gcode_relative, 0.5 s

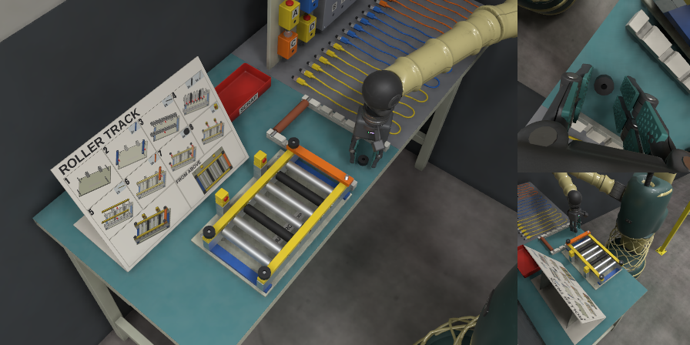R 586 -223 31, 1 0 -100, 97 22 1, 40. Base. Camera 424 652 1151, 27 -51 -82, -88 -47 0

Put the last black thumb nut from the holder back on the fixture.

G91 G1 X0.4 Y0.3 Z-15.7 A0.1 B0.1 C4.6 S40.2
